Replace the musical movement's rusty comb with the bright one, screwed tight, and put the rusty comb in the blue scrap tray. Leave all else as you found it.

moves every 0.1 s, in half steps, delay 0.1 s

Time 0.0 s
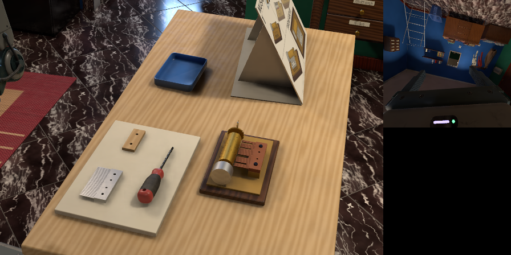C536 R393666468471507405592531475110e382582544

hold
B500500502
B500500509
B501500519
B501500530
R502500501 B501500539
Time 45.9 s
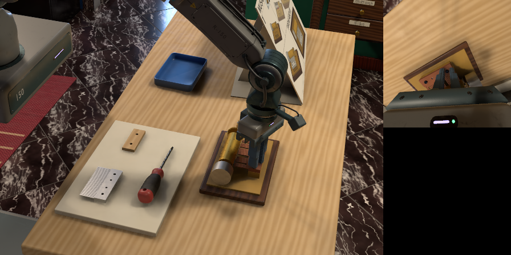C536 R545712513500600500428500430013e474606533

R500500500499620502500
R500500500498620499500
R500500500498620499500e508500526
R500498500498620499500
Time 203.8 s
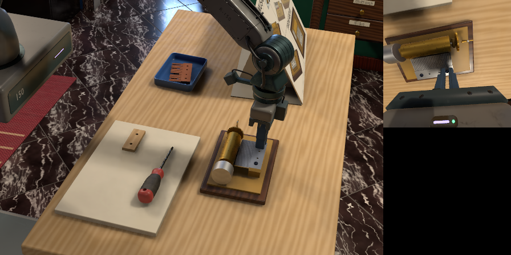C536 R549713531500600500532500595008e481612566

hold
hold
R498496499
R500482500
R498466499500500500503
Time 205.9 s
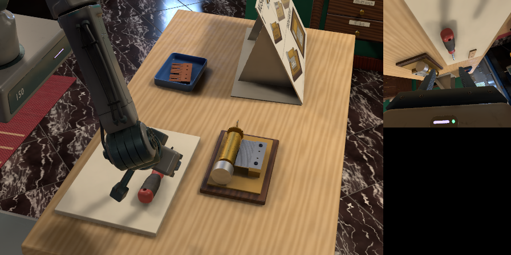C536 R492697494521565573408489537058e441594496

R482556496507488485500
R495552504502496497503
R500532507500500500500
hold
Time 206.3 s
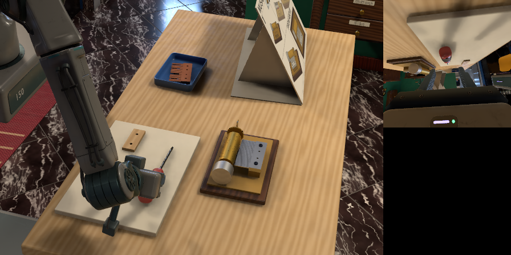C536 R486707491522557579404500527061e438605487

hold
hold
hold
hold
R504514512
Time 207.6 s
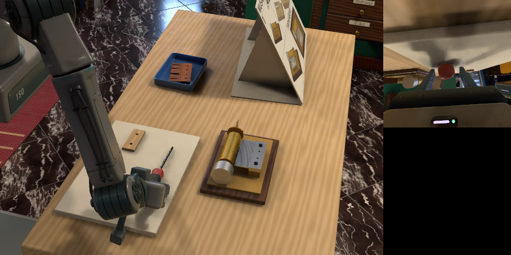C536 R488719498522557579404500526061e442612487

hold
R500500500500500500460
R500500500500500500460
R500500500500500500460
R500498500500500500467
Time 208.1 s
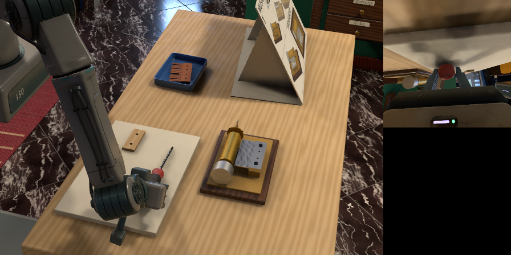C536 R488719498522557579404500526033e442612487

R500494500
R500472500
R500444500
R500416500
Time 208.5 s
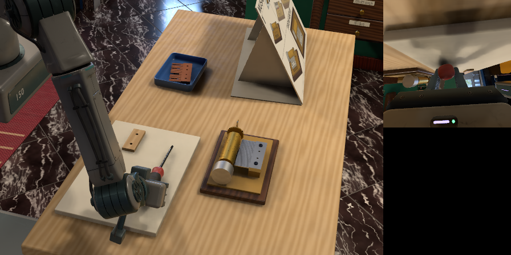C536 R488717498522558579404500526033e442610488

R500398500501498498500
R508392502496494491500
R519396507491488480500
R533414511482476465500
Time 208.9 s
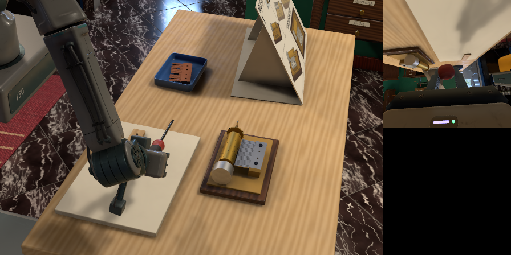C536 R489696498522558578403503525033e438595493

R545438514475468454500
R553458516470464449500
R553470516469460448500
R552476518469458448500
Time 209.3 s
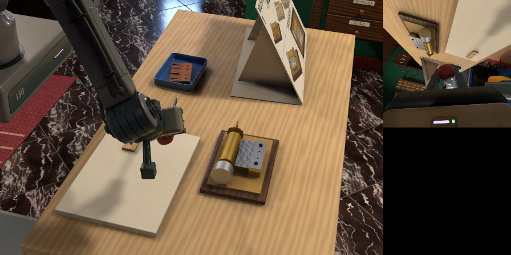C536 R498682501525564572406535500033e435583499

R553476516469460451500
R552476515468458452500
R551474517466456453500
R552474518466456456500
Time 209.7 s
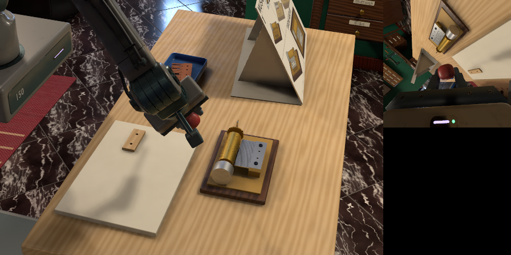C536 R509677504528571564431562462033e435580503

R553476516466456456500
R553476514465454457500
R552474515464452459500
R551474517463452461500
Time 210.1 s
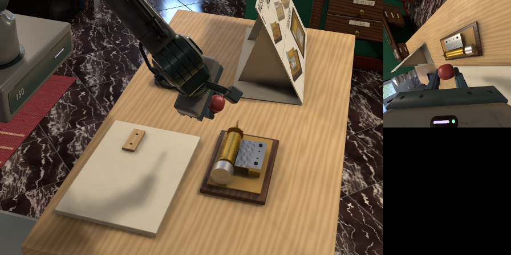C536 R520672508532577555471564428033e436577506

R552476518462452462500
R552476515463452465500
R552474515463450465500
R553474516462448467500
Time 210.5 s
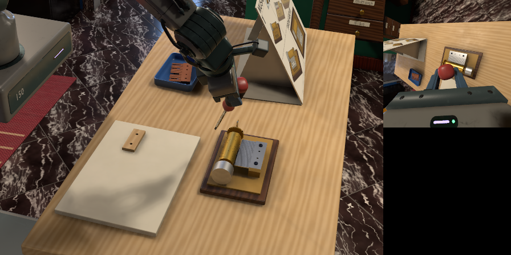C536 R531666512536582545517542411033e438576509

R550478514462450470500
R545496514465456473500
R538518511470464479500
R522534506483478489500
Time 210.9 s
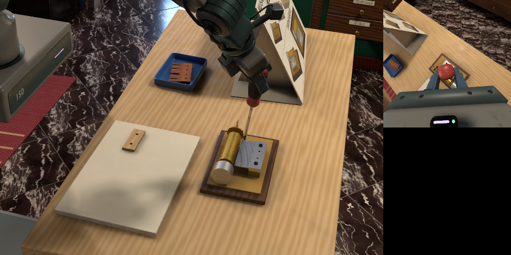C536 R542663515540585536555509417033e441576512

R506540501
R498526499
hold
hold
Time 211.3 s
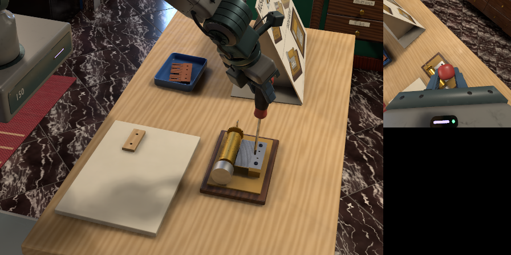C536 R545670516540585533563501423033e444580511

R500500500
hold
R499502494
R498506485499500497500
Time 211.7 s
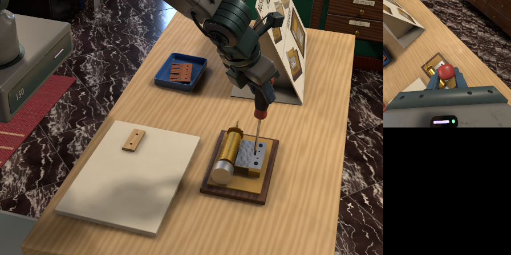C536 R545670516540585533563501423033e445580511

R499510483
R502512492
R504508500
hold
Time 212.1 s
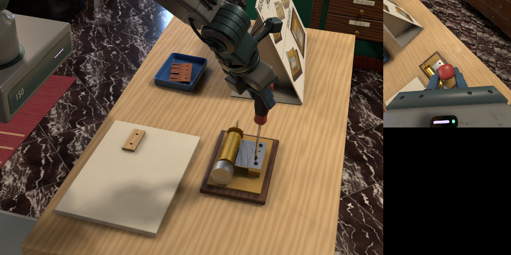C536 R545672513541585533563500423033e444581509

hold
hold
R499502502
R501504503
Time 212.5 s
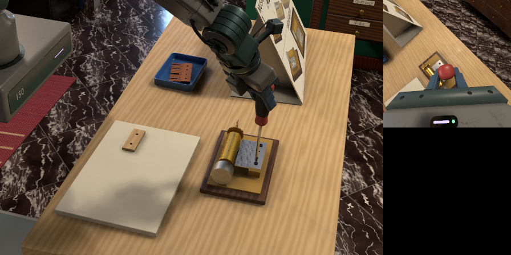C536 R545672513541585533563500423033e445582509

R502506504
R502508504
R500510500
R498510499500502500500
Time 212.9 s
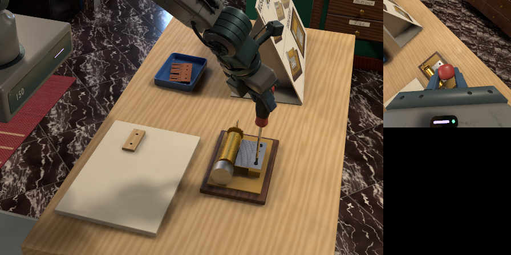C536 R546674514541585533563500423033e445582509

R498508499500514500500
R500508500500530500500
R500508500499538502500
R500508500499538502500
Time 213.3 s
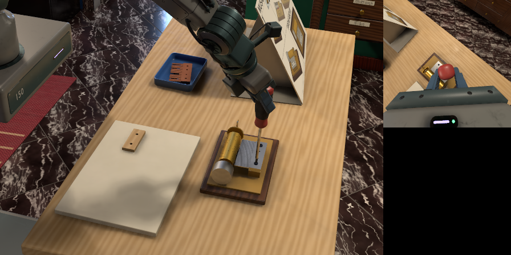C536 R545674514546585527551500414033e445580511

R501508498499538502500
R501508498501540503500
R501508498501540503500
R501508498499540502500
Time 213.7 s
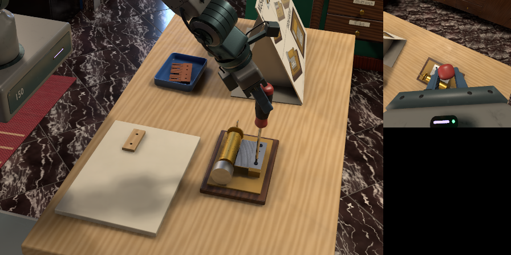C536 R546674514551585514526500403033e445574519

R499508497499540502500
R499508497499542502500
R499510497499542502500
R499510497499542502500
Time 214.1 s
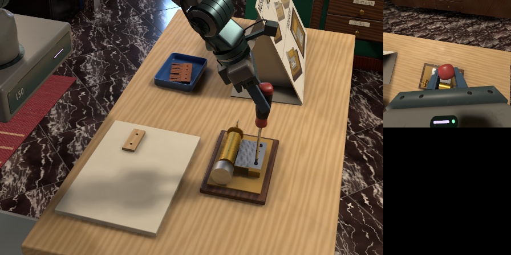C536 R546674514553585499498500400033e448570530

R499510497500542500500
R499510497502542501500
R499510497501542503500
R499510497499542502500
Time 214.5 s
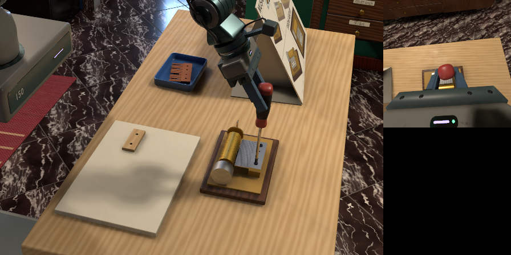C536 R546674514551585485471500404033e452569545

R498510496499542502500
R498510496500544500500
R498510496500544500500
R499510497499544502500
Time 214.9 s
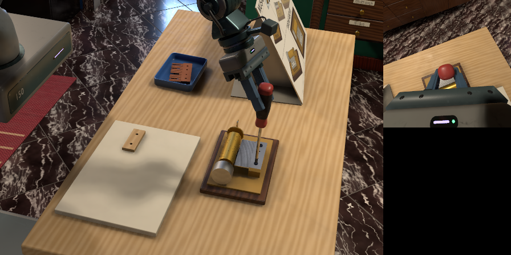C536 R546674514544585471445500416033e457571562

R499508497499544502500
R498508496499544502500
R498508496498544499500
R498508496498542499500
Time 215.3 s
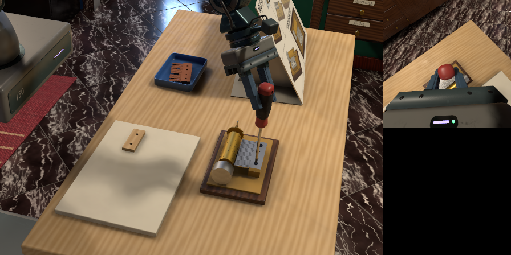C536 R546674513534585461425500434033e462579577

R499508497498530499500
hold
hold
hold
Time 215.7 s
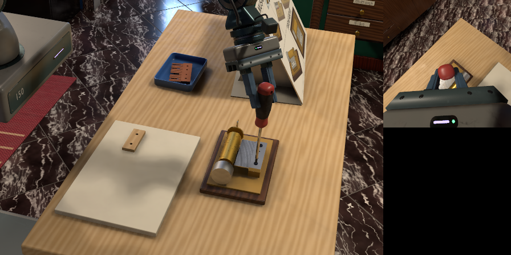C536 R545674513529585456416500445033e465584584

R499504497500492500500
R499496497500482500500
R499484497500484500500
R501472498499490502500
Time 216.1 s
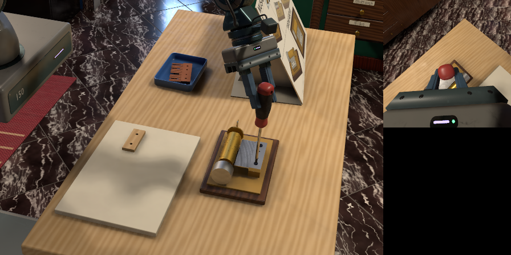C536 R545674513532585459421500439033e464582582

R501474506503480507500
R503482511506464513500
R502490513509448515500
R503498518509436515500
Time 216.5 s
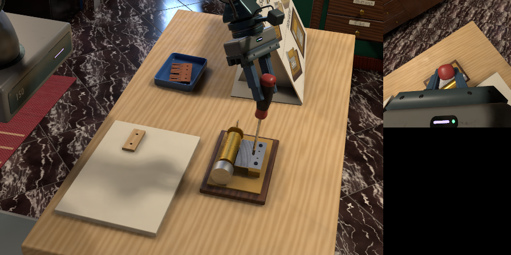C536 R546669515534588467434497425033e461576575

R504500521509430512500
R505500522511428509500
R506498520510428504500e481492413
R505498519510428499500e482498418
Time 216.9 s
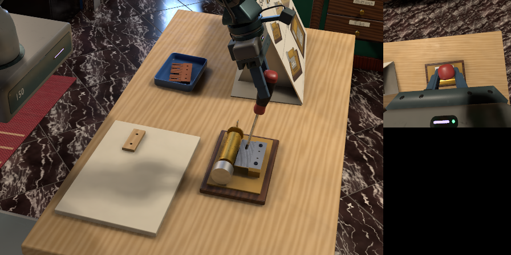C536 R547669519537592491480498402033e456570556

R504500521509428494500
R504498521509430489500
R504498521507430485500
R502500520506434483500
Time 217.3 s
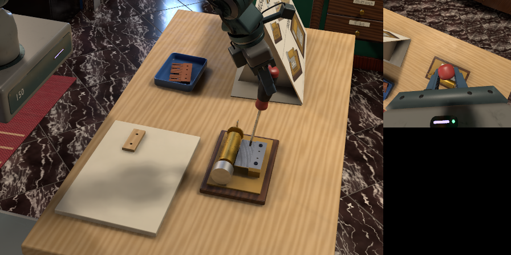C536 R548669523540590516532503405033e453571539

R502506515505448484500
R501512510504464486500
R501510506502482492500
hold
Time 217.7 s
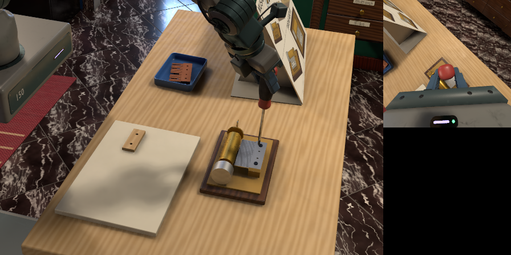C536 R548670526541585532563499422033e451575527

hold
R501502517500500500500
R503504530
R503508525
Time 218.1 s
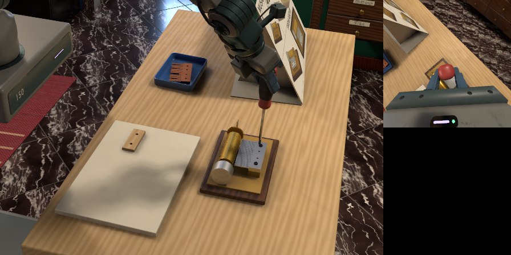C536 R548671528541585533563500423033e451575526

R504508509
R503506502
hold
hold
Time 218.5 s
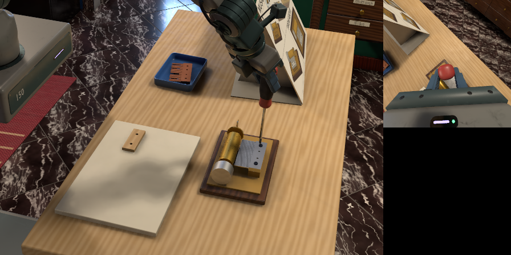C536 R549672531541585533563500422033e452576527

hold
R501502498
R503504499
R503506502
R502508504
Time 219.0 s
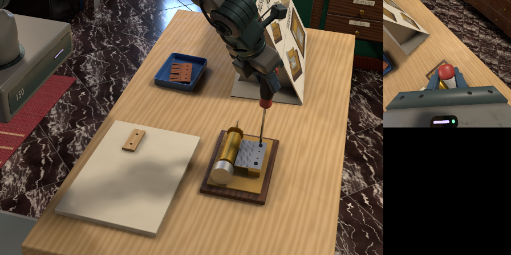C536 R549672531541585533563499422033e452576527

R502510501
R498510499500502500500
R498508499501516498500
R500508500500530500500
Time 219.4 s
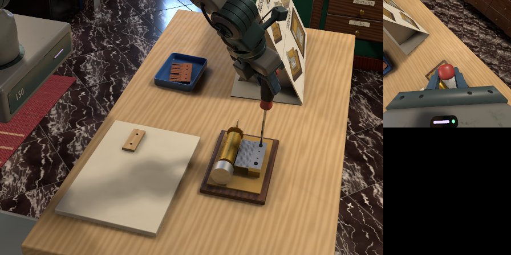C536 R550674531541585533563499422033e453577527

R502508501499536502500
R501508498499538502500
R501508498500538500500
R501508498502540501500
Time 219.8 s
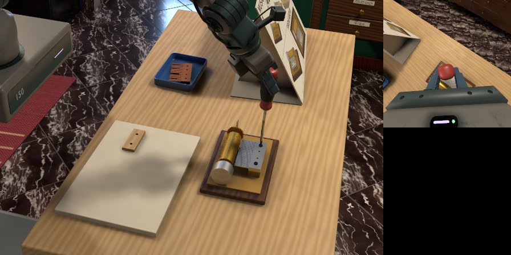C536 R550674531549585522542499409033e452573532

R501508498501540503500
R500508500499540502500
R500508500500540500500
R499508497502542501500
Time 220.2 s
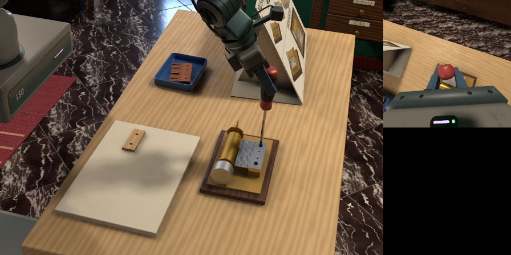C536 R550674531553585508516499401033e452570541

R501508498502542501500
R501510498500542500500
R499510497500542500500
R499510497500542500500
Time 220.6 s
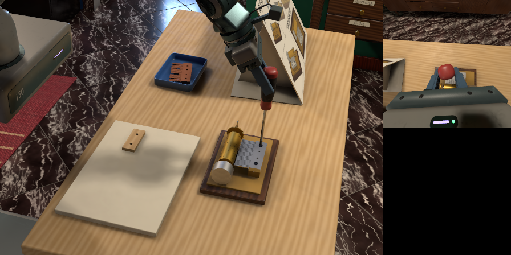C536 R550674531553585493488499401033e454569555

R499510497500542500500
R499508497500542500500
R499508497500542500500
R499508497500544500500
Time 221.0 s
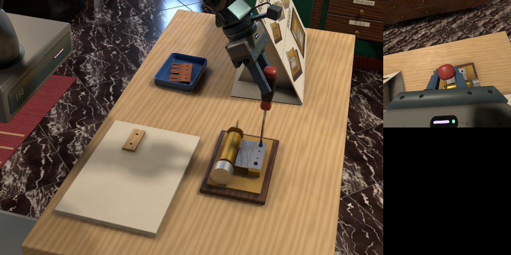C536 R550674530549585479461500408033e457572572

R499508497500544500500
R499508497500544500500
R499508497500544500500e522566582
R499506497498544499500e520570574
